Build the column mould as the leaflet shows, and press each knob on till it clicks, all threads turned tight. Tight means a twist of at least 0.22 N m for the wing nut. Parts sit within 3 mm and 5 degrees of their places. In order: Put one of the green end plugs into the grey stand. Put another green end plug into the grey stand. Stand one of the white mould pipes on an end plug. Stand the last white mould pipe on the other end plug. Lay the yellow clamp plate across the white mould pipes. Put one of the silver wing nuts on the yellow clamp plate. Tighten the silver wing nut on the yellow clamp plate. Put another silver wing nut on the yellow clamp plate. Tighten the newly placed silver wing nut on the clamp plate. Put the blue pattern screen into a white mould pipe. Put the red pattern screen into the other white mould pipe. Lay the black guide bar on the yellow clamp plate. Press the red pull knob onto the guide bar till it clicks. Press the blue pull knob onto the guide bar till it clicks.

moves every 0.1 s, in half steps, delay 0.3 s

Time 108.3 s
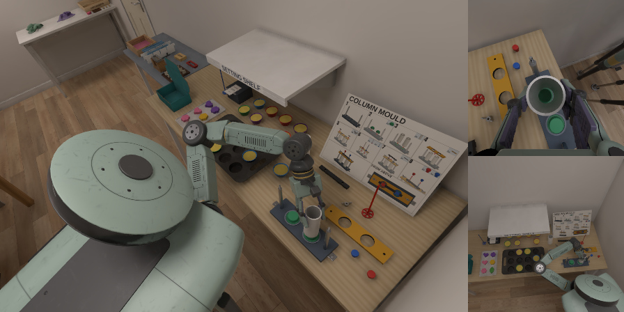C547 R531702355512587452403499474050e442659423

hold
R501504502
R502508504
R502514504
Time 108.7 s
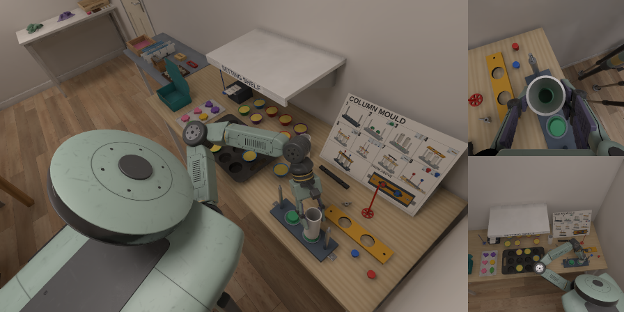C547 R531703355513587452404500474050e441660423

R501516502
R500516500
R500512500
R498512501
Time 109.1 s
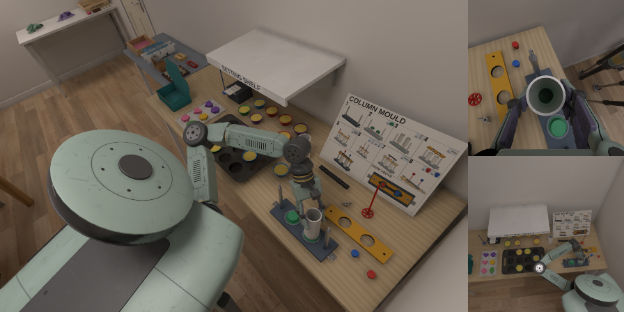C547 R531706355513586451404500474050e441661423

R498512501
hold
R500504500
hold
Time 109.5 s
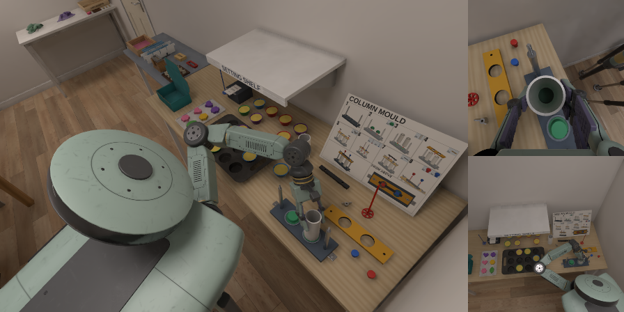C547 R531708355513586451404500474050e441662424

hold
R500504500500500500520
hold
hold
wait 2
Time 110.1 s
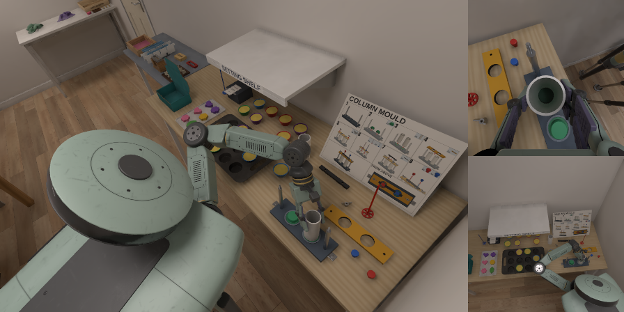C547 R531709355513586452404500474054e441662424

hold
hold
R500498500
R499486507
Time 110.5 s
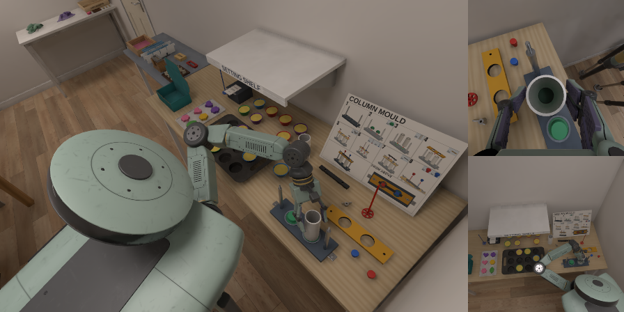C547 R531709355513586451404500474070e441662424

R495466518
R493446532
R490430545503500501500
R495432558508500503500
R503450572518500505500e507478492
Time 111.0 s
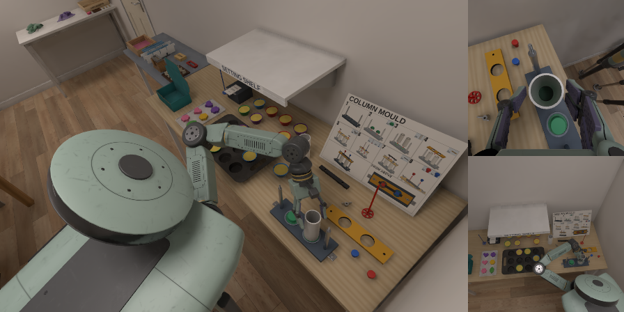C547 R530702359514586452404500474070e439661423

R513472583528500507500e528488498
R520490588534500510500e544500503
R523498591536500511500e546490498
R527500594538500511500e537470489
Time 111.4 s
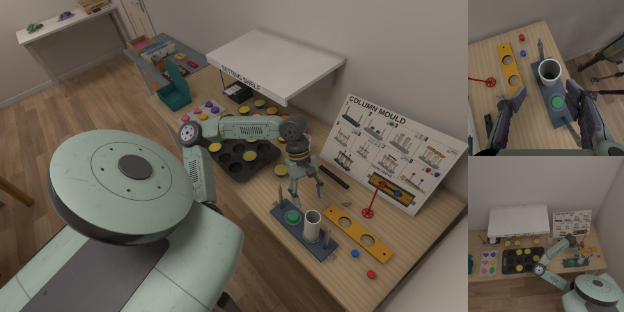C547 R530691373511592462404501474070e440658422

R524498593540500510500
R523498593540500510500
R523500595540500510500
R523502595540500510500
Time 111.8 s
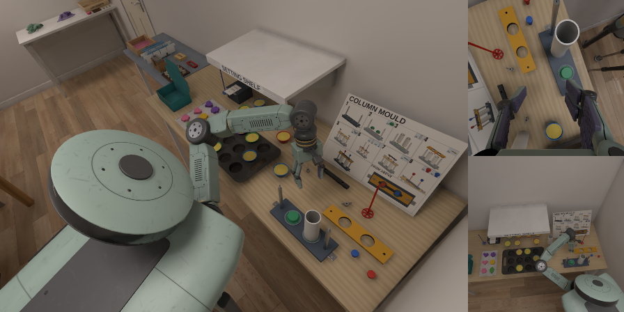C547 R535690392504599486404500474070e447653420

R524502593540500510500e536486492
R524502593540500510500e539502499
R524502593539500508500e536500496
R525502594540500510500
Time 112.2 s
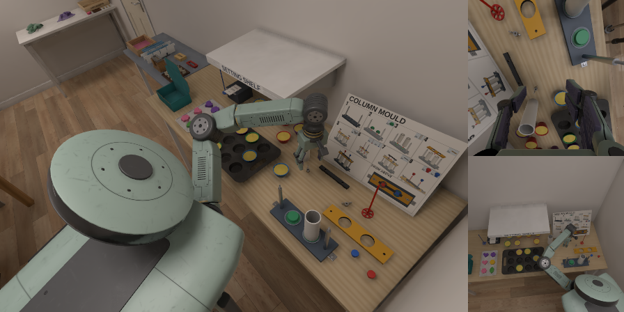C547 R539690411496599512404499474070e454648418

R522506592537500509500
R518516589535502508500
R512530576527502505500
R504538556
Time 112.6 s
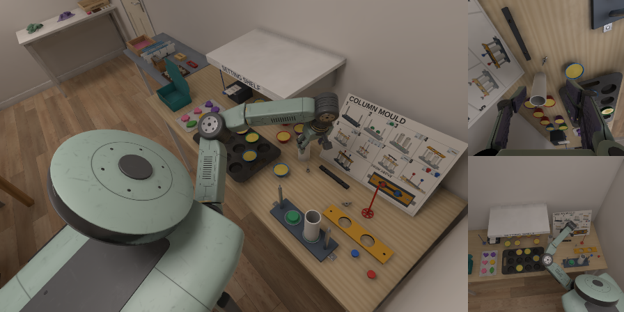C547 R543691430489592537404499473070e461647416

R499534531507500501500
R498520514
hold
hold
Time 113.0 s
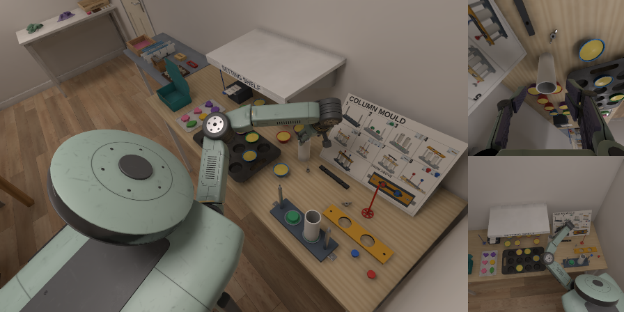C547 R544697442487587547404500473070e462649417

hold
R499512507
R496524515
R492532520
R492532520
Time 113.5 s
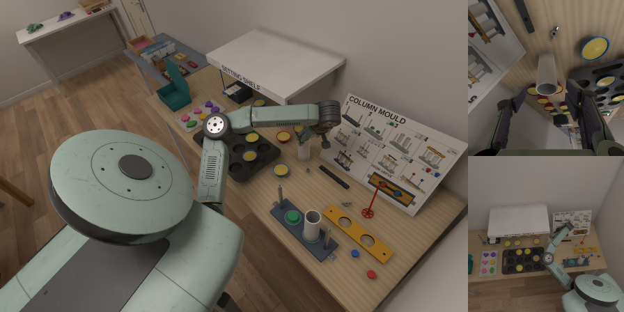C547 R544698442487587548404500474070e462649417

R493534519
R496534520
R495534518
R495532518
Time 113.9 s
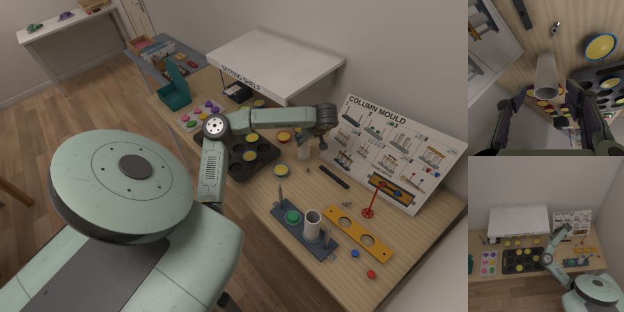C547 R543704446487587548404500473070e460652419

R496528515
R495522513
R497514508
hold
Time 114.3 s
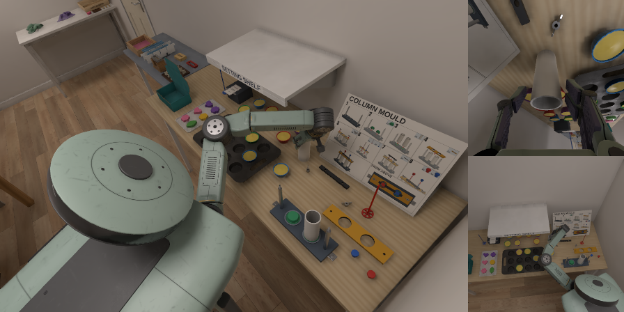C547 R542711450487587548404500474070e459656421

hold
hold
R500498500500500500460
R500498500500500500460
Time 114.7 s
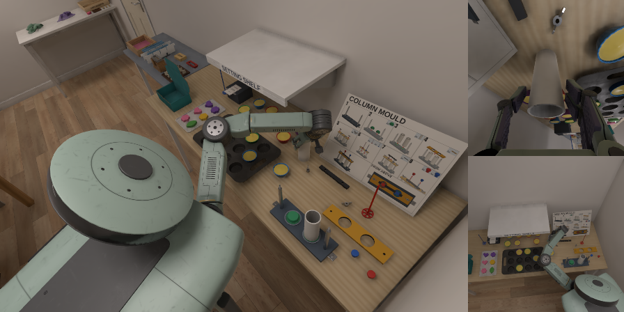C547 R541713451487587548404500474070e459657421

R500500500500500500460
R500500500500500500460
R500500500500500500460
R500500500500500500460
R500500500500500500490
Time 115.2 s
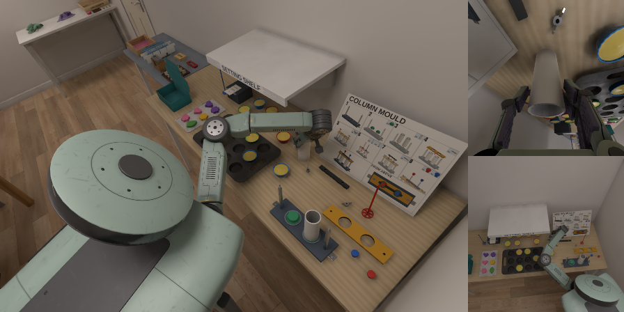C547 R541713451487587548404500474054e459656421

R500500500500500500490
R500486500500500500490
R500462500
R498444487500502500500
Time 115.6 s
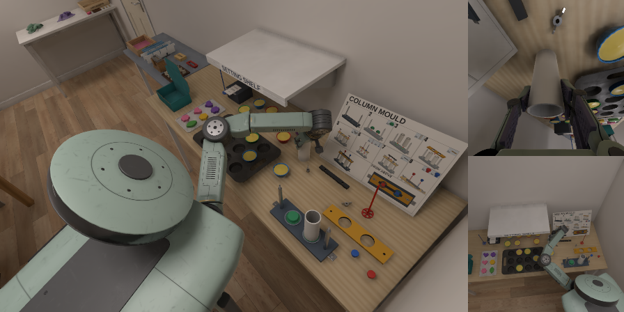C547 R541713451487587548404500474050e459656421

R494440465
R489450439502506499500
R484464410500508500500
R479476395498508501500e486494498
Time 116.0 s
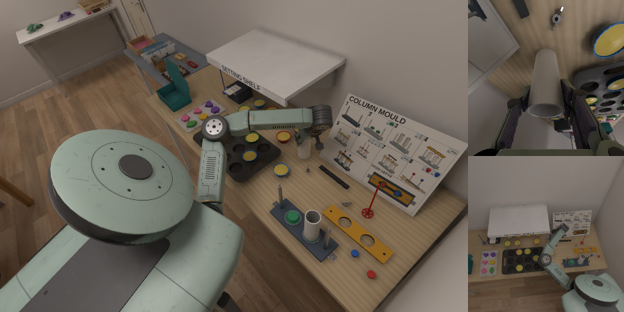C547 R541705450487587548403500474050e458652419

R477480387498508501500e495512507
R475484388498508501500e499506503
R477484391499508503500e505486493
R478484389499508503500
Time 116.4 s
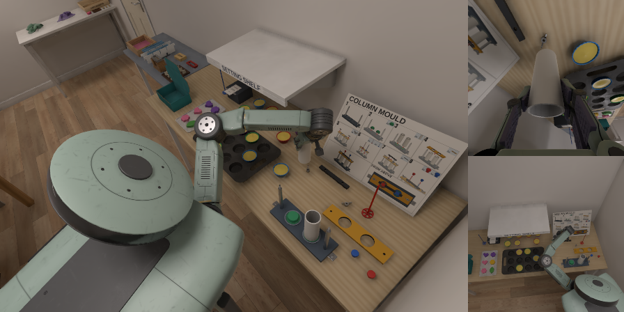C547 R538698431490586549402501480050e455649418

R481486387498508501500
R480488383498510501500
R478490384498510501500
R469494389498510501500
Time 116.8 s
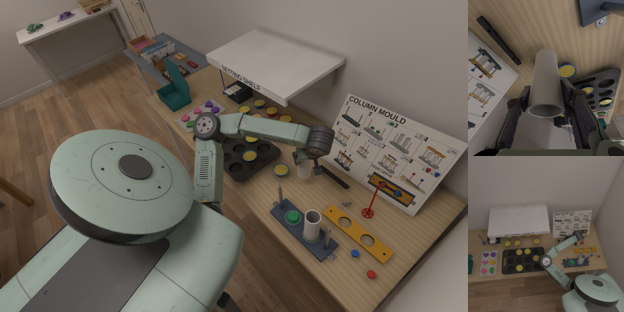C547 R533695408493586550401500486050e457645416

R453500401498510501500
R442510421498510501500
R443526445498508501500
R457540470498506501500
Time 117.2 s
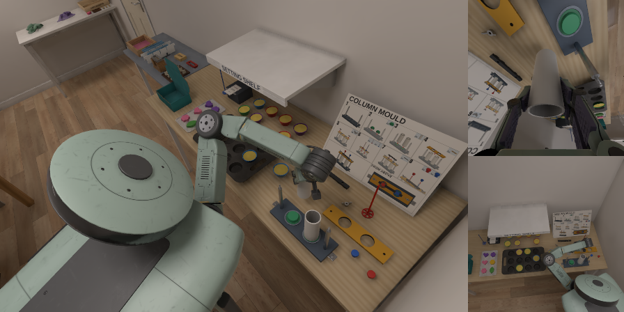C547 R528693385497586550400500494050e461640412

R475552485
R491542495
R499524498
hold
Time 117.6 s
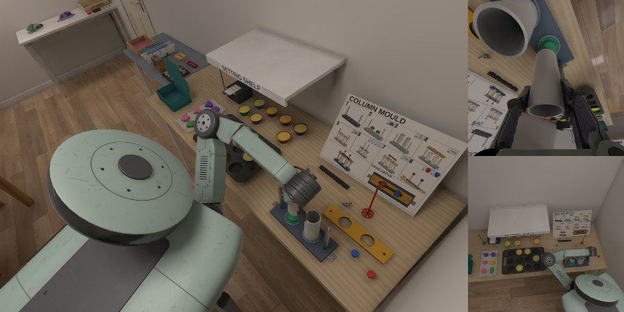C547 R518699375500586551400500499050e459641413

hold
hold
R499502498
R499508498
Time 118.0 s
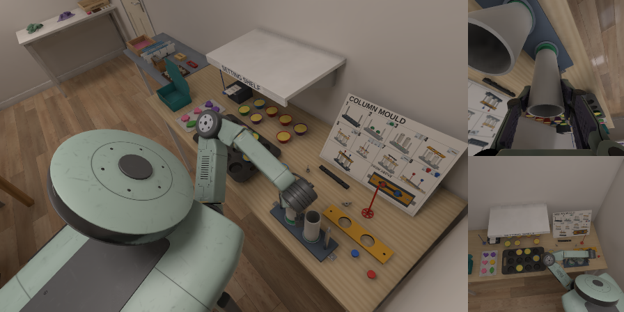C547 R517703375500587550400500499050e460642413

R499514498
R500516500
R500514500
R500514500
R500512500
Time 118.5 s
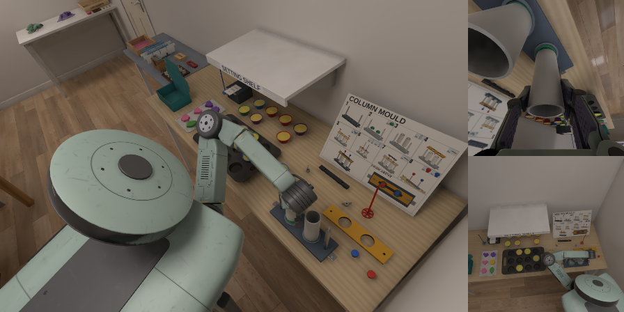C547 R517705374500587550400500499050e461642413

R500510500
hold
hold
R500504500500500500524
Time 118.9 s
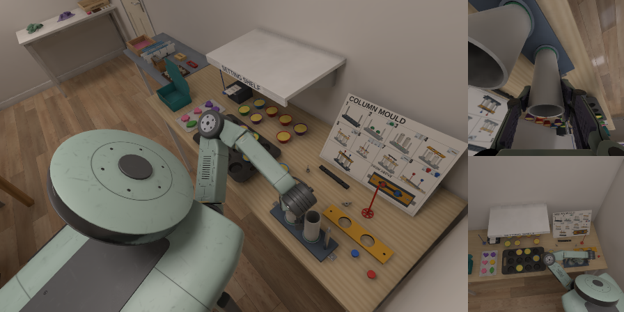C547 R517708374500587550400500499050e462642414

hold
hold
hold
hold
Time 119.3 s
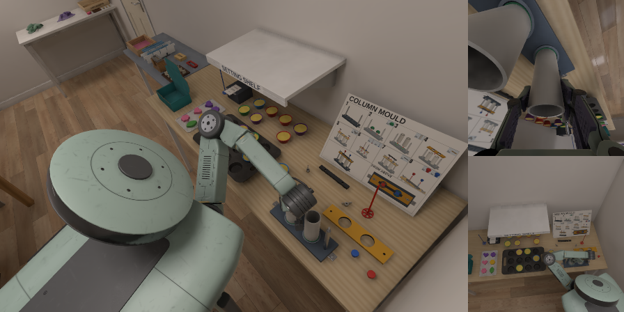C547 R517709374500586550400500499053e462642413

hold
hold
hold
R501494497
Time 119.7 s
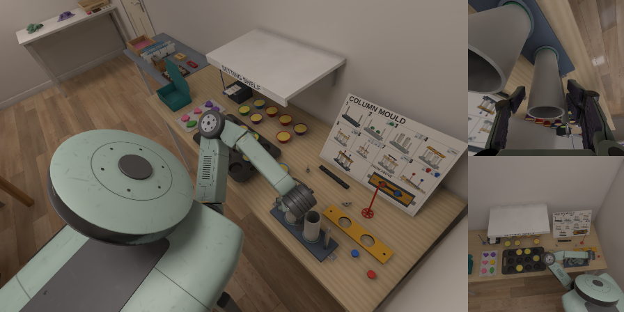C547 R517709374500586550400500499074e462642414

R499474485
R500452471e522502496
R503430459498500501500e539504493
R512424456496496502500e541490483
R536434463492488502500
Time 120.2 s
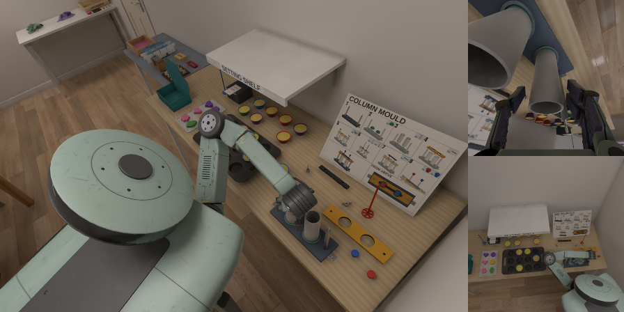C547 R517704371500586550400500499074e464642413

R560456472486480502500
R584476480479474501500
R596492483475470499500
R602504482474468497500e574532491
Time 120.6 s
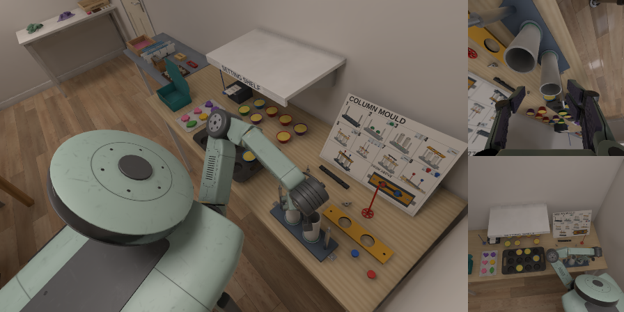C547 R524691364495589545400499492074e472639408

R601516480476470496500e579552498
R598534482476470492500e567556501
R593552486477470489500
R585568488477468484500
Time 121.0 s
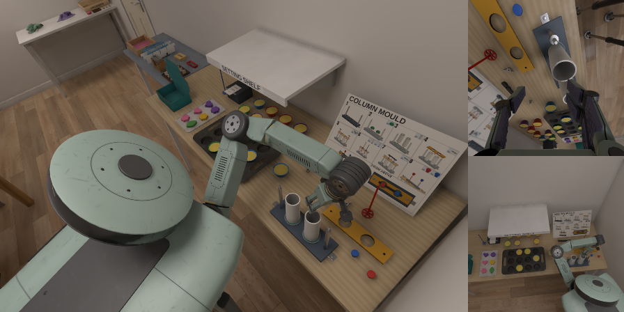C547 R545690360488596526405496470074e487644406

R581584488479470484500
R569598487481472483500
R552600488484476485500
R531590494490484489500
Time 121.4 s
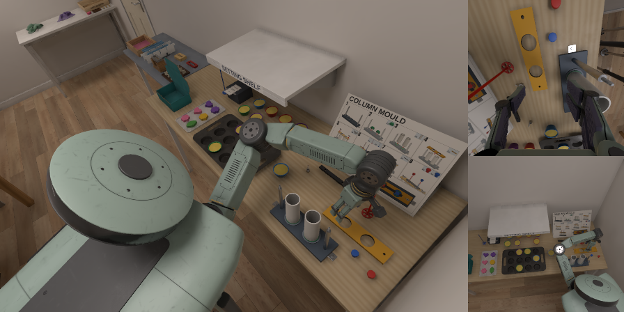C547 R563704358493599508413498450074e496655407

R514570498495494494500
R504538498
R500514500
hold
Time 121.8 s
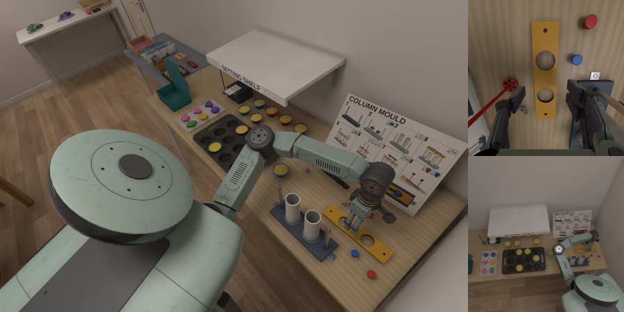C547 R570721356499600500419499441074e498665410

hold
R500514500499500498500
R500530500
R498540501
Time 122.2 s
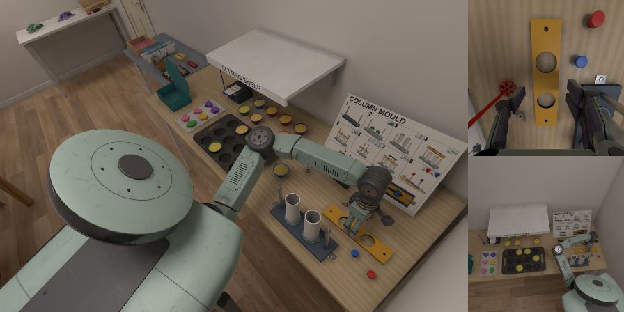C547 R570723356499600500419500441074e498666410

R500538500
R500534500
R500528500
R500516500
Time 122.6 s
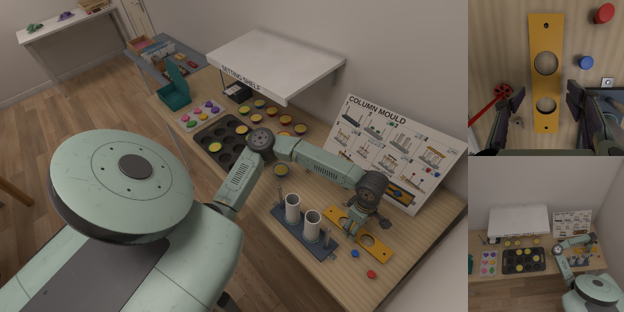C547 R570730357500600500419500441074e498669411

hold
hold
hold
R500500500502498499460
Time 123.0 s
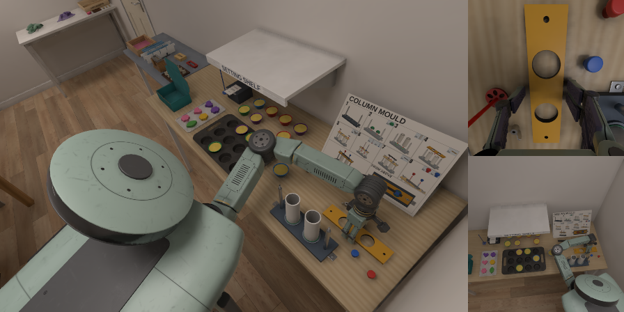C547 R570734356500600500419500441074e498671412

R500500500502498499460
R500500500500500500460
R500500500500500500460
R500500500500500500460
R500500500500500500490
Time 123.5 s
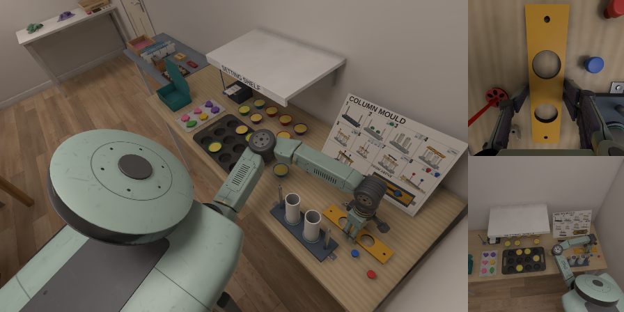C547 R570734356500600500420501440059e498671411

R500500500500500500490
R500500500500500500490
R500486500
R500462500
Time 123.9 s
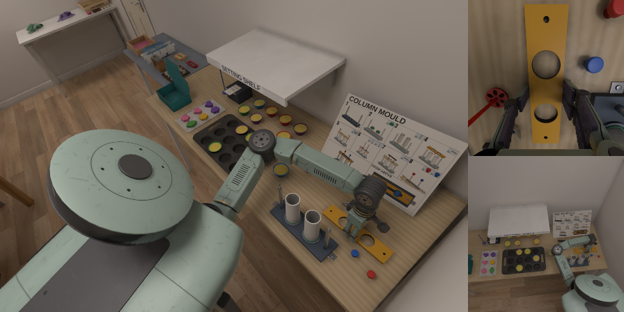C547 R570734356500600500420500440058e498671412

R495434503
R485412505
R474400510
R463402515
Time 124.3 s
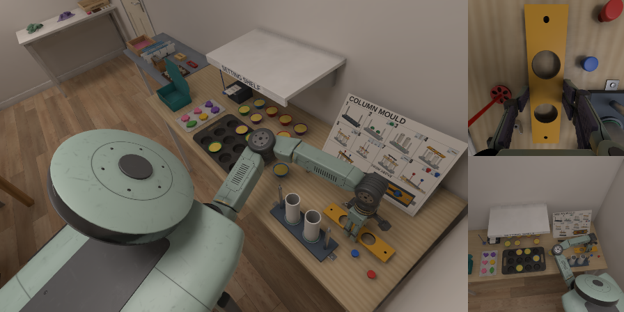C547 R570727357500600500420501440058e497667411

R451406519
R444410518
R437416517
R428422517499500503500
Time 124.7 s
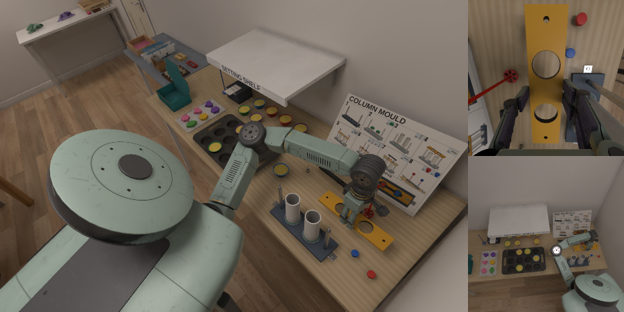C547 R562707359501600500420501440058e489658412

R420434514
R410442512
R406452512
R405460510
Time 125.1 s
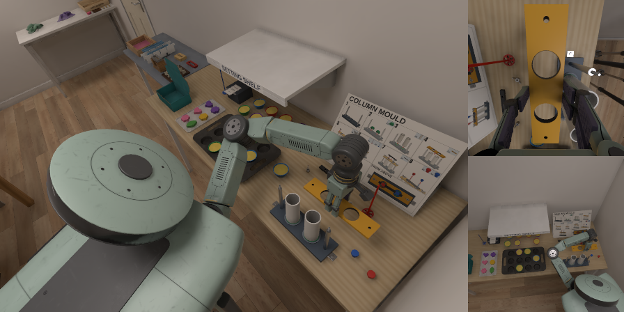C547 R548691362501600500420501440058e477651415

R418480508
R436502506
R462526505
R483540501
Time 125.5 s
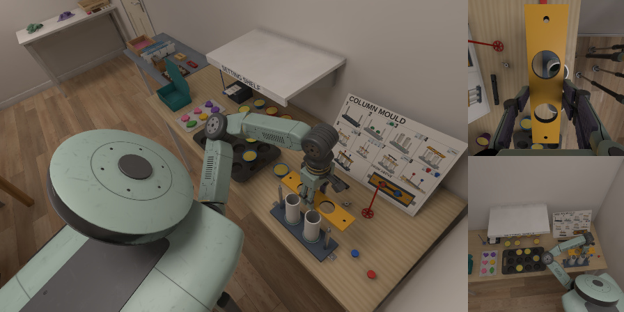C547 R529683364501600500420501440058e462650418

R494538501
hold
R500504500
hold
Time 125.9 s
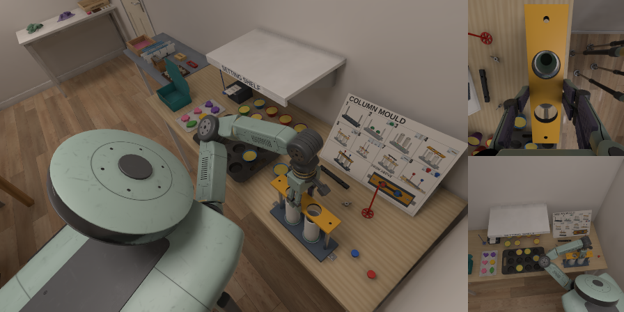C547 R524689365500600500420500440058e457653420

hold
R499502498
R499506498
R500510500
R500516500
R500518500
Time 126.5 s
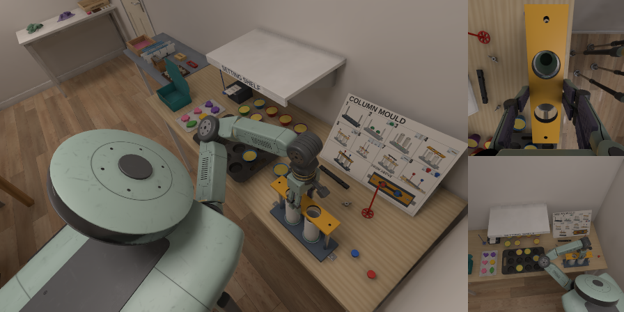C547 R524690364500600500420500440058e457654420

R500518500
R500518500
R500518500
hold
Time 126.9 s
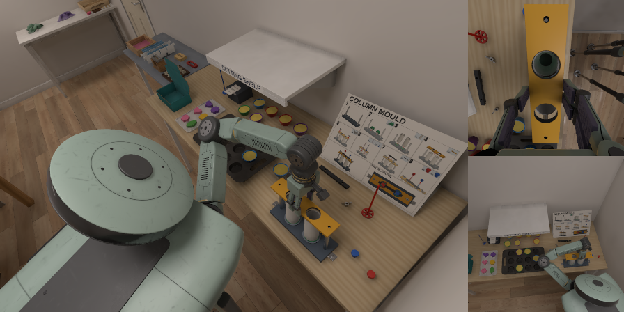C547 R524694364500600500420500440058e457655421

R500504500
hold
hold
R500504500500500500516
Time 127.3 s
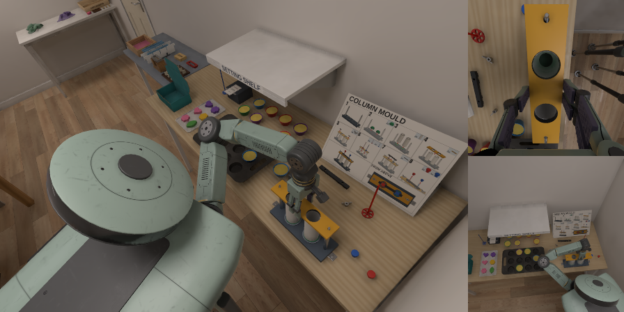C547 R524696364500600500420500440058e457656421

hold
hold
R500500500
hold
hold
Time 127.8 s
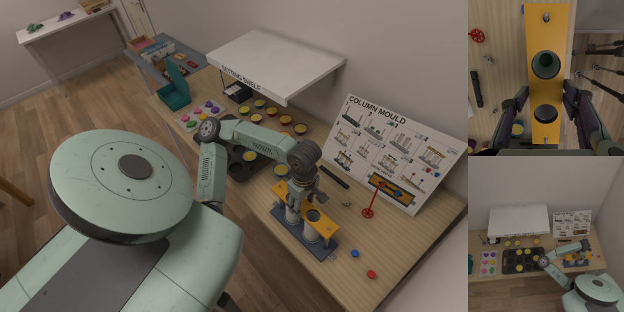C547 R524697364500600500420500440069e457656422

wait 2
R500486500
R501464502500502500500
R504452513500508500500
R511456532501518502500
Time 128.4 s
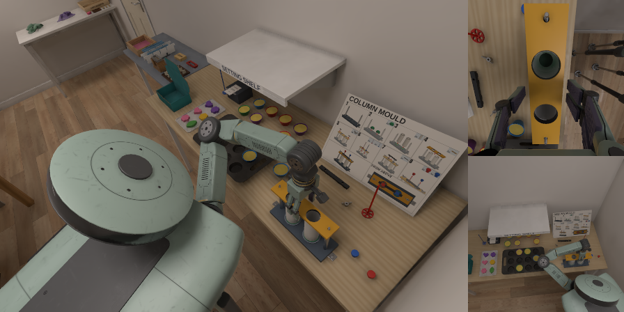C547 R524697364500600500420500440074e457656421

R520472559502532504500
R529492584504544505500e498514505
R531508598504552505500e486504502
R532516604506558504500e479498501
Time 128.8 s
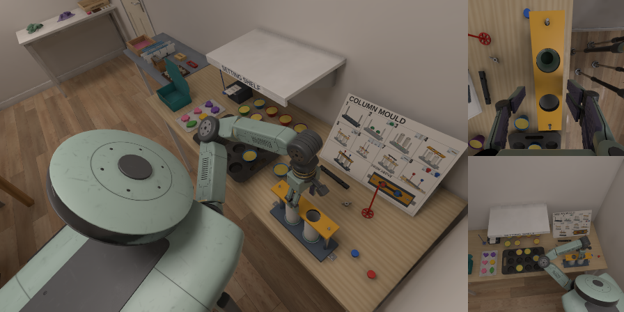C547 R525688369499600500415500448074e458656421

R530528605507560501500e476496500
R530540603509558500500e481514507
R525552599508556498500e480520509
R523562591507554497500e476522509
